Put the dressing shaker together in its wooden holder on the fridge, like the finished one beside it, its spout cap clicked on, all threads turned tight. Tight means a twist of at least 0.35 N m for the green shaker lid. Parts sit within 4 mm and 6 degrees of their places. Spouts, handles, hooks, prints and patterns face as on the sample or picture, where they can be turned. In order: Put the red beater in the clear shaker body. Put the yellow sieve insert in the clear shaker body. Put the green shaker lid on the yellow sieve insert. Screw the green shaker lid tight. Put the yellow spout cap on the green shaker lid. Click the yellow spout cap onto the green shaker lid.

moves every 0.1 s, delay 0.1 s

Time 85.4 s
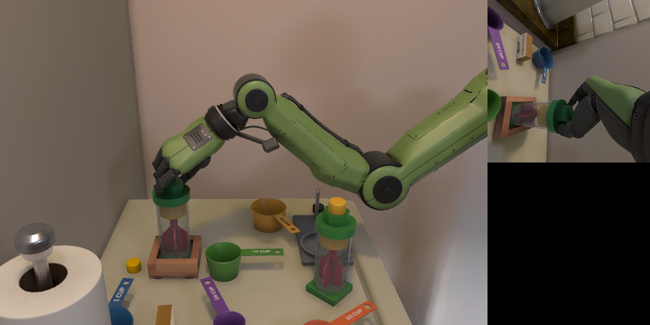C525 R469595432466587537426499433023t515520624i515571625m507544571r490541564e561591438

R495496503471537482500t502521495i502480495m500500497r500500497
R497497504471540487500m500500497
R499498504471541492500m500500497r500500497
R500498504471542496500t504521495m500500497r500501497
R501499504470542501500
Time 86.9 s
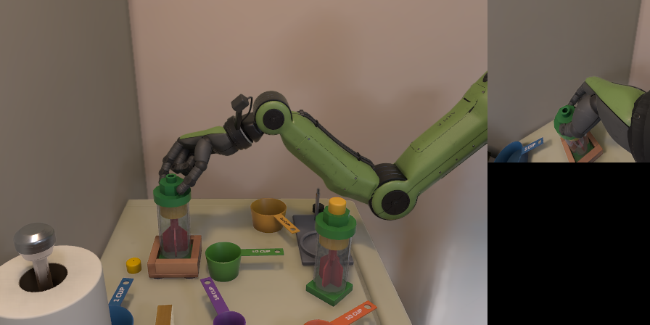C525 R469595434450567446427500568023t514521624i514572625m507545563r490543556e573606445

Rt503515497i502485497
Rt501505499i501495499
R499499499501499498500t500499500i500501500
R498498498508494493500t500498500i500502500
R497497498517487487500t500497500i500503500
R495496497526478482500t500496500i500504500
R495496496531470481500t501493500i501506500m500499505r500498504
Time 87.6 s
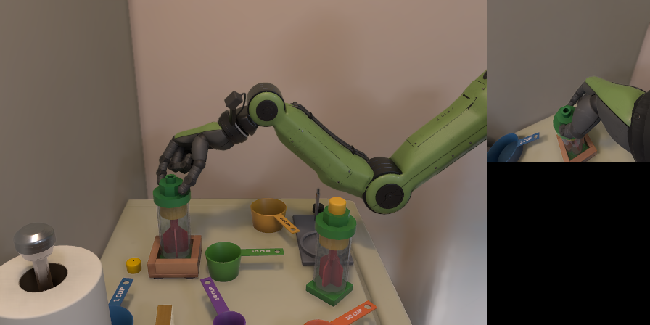C525 R469595434466582453419499558027t514518624i514575625m507545563r490543556e565596445

R496497495533463486500t501495500m500498507r500497506
R497498495533459491500t501497500m500499509r500498508
R499499495531458496500m500500506
R501499495530457501500m500501504r500500504
R502501495530456507500m500501502
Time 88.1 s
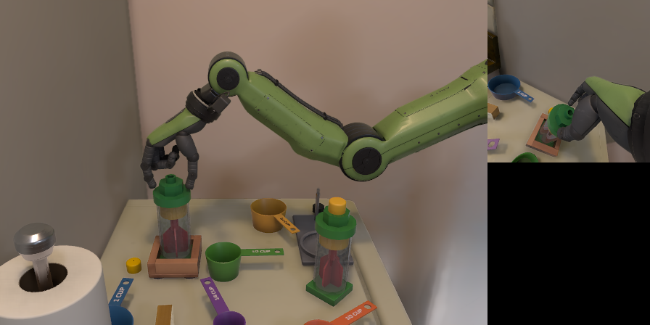C525 R469594433500600501400500490035t515512624i515580625m507543572r490540564e555582441

R503502495530458512500t500501500m500500502
R505503496530461517500r500500501
R506503497530465522500
R506504498526473523500
R505503499520482520500
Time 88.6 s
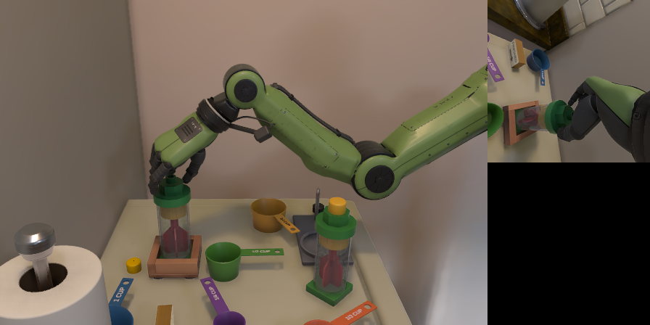C525 R469595432457581540431499427034t515513624i515581625m507543574r490540566e565596436

R503501500511491512500
hold
hold
R500501500500500500500
hold
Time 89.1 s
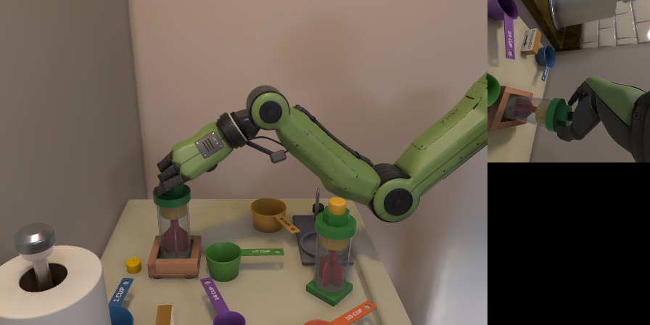C525 R470595432441567544441500420034t515513624i515581625m507543574r490540566e570601436

R500500500t500504500i500496500
Rt500507500i500492500
Rt500506500i500494500m500500499r500500499
R500500500500500499500t500502500i500498500m499500500r501500500
R500500500498502498500i500495500r501500500
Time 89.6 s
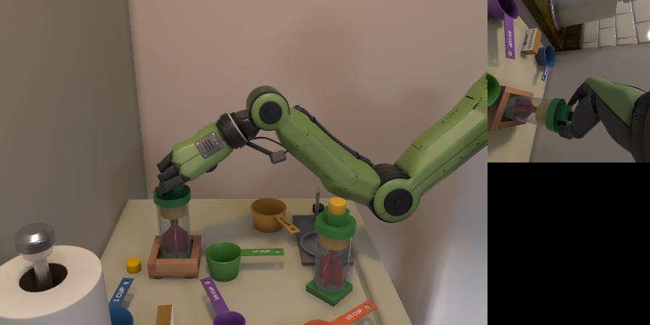C525 R470595432440567544441500420026t515518624i515574625m506543574r490540566e569601436

R498499501491507490500t501506499i501492499m500500499
R496497501484514482500t501514498i501485497m500500497r500500497
R494496502477523478500t501520496i502480495
R494497503473531478500m500500497
R496497503471537482500t503521496i503480495m500500497r499500497
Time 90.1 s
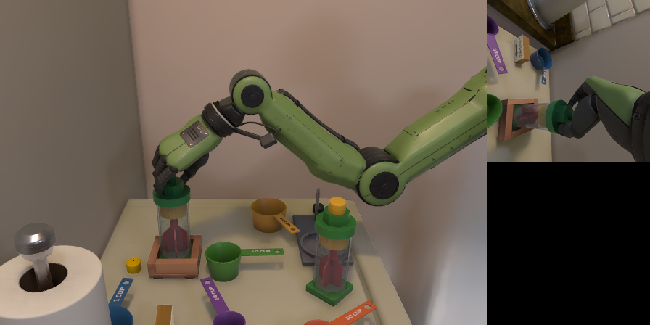C525 R469595433472590534422499438022t514520624i515571625m506543571r491540563e559587439

R497498504471540487500t503521495m500500497
R499499504471541492500m500500497r500500497
R500499505471542496500t504520495m500500497r500501497
R502500505470542501500
R503501504469541506500m500500497r500501497
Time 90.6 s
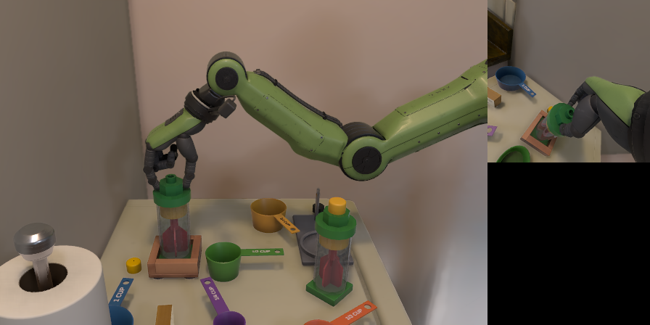C525 R469594433499599489400500508022t513521624i516572625m506543567r490541559e557585443

R504502503468538511500
R505503503468534515500
R506504502470528518500i502479494m500501498r500501499
R505503501475520518500
R503502500485511512500
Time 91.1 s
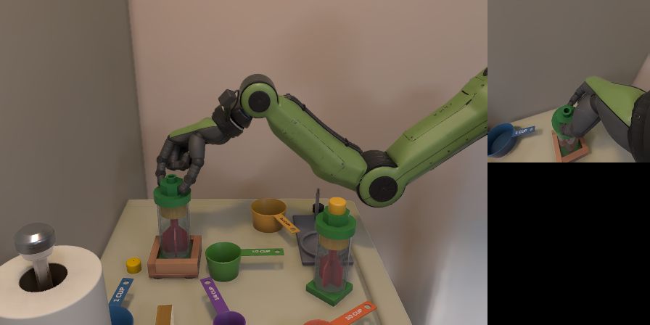C525 R470595434458575449423500564022t514521624i516572625m506544563r490542556e571604445

hold
hold
hold
hold
Rt505520496m500501500r500501499
hold
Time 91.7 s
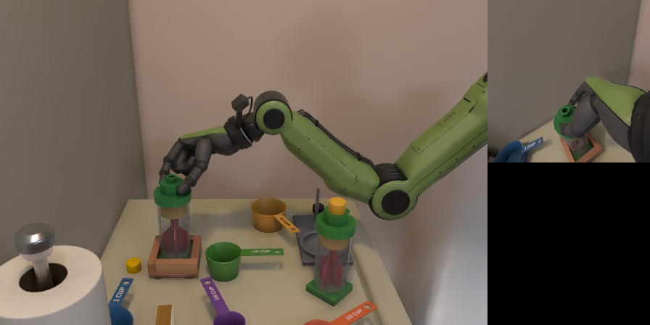C525 R470595434450568446427500568022t514521624i515572625m506544563r490542556e573606446

hold
hold
R500500499t502510498i501489498
R499500499501499499500t499500500i500499500
R498499498508494493500t500498500i500501500
R497498497517487486500t500497500i500503500
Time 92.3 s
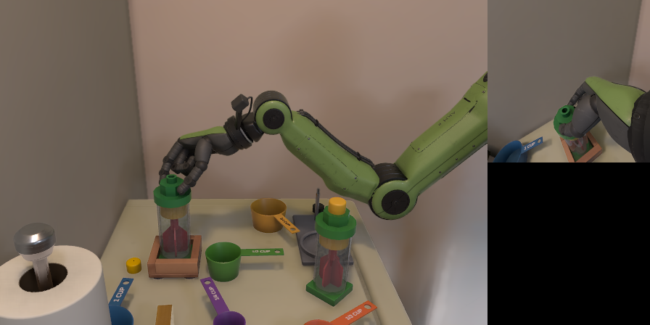C525 R469595434452570447426500567024t514520624i515573626m506545563r490543555e571604445

R495497496526478483500t500496500i500503500
R494497496531470482500t500494500i500507500m500499503r500499503
R496496495533464486500m500499506r500499505
R498497495532459491500t501497500r500499506
R499499495532457496500i500501500m500500506r500499505
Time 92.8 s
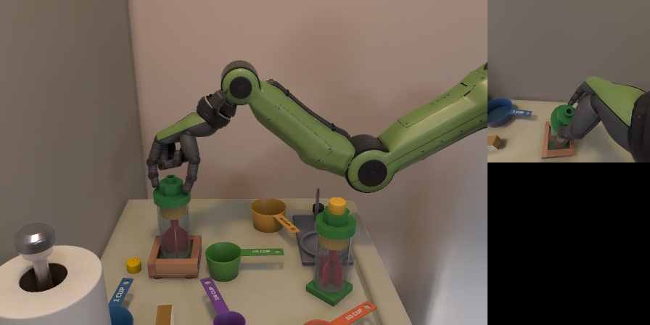C525 R469595433494598479402499522034t514513624i515580626m506544567r490542559e557585443

R500499495531456501500m500500505r500499505
R502500495530457507500m500499505r500499504
R504502495530458512500r500499503
R505503496530461517500m500500502
R506503497529465522500
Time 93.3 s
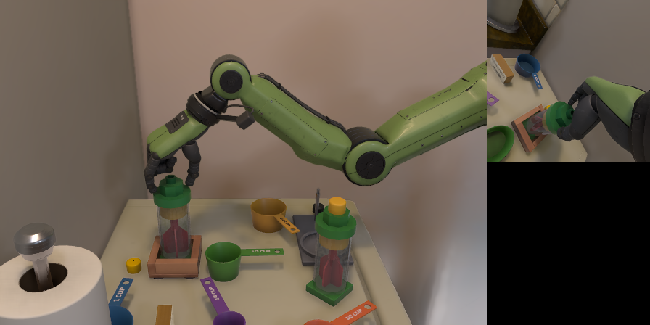C525 R469595432480594529416499446034t515513624i515581626m506543574r490540565e560589438

R506504498525473523500
R505504499520482520500
R502502500511491512500
hold
hold
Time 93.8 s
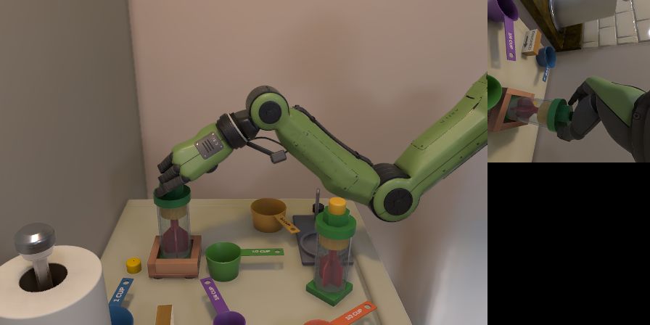C525 R470595432440567544441500420034t515513624i515581626m506544574r490540566e570601435

R500500500500500500500
hold
Rt500504500i500496500
Rt500507500i500492500
Ri500494499m500500499
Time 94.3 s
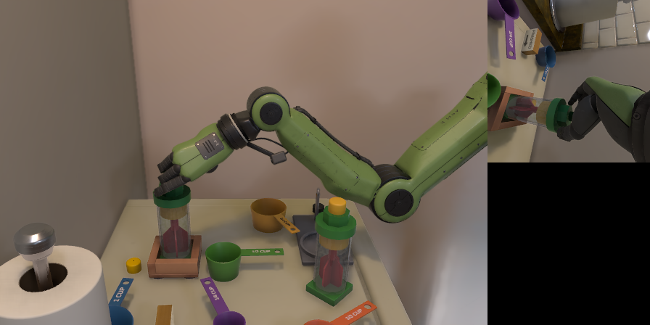C525 R470595432440567544441500419034t515513624i515580626m506544574r490540566e570601435

R500500500500500499500t500502500i500497500m500499500
R500500500498502498500t500504500i500495500m500499500
R498498501491507490500i500496500
R496497501484514482500t501512498i502488498m500500498r500500498
R494496502477523478500t502518496i503481495m500500497r500500497
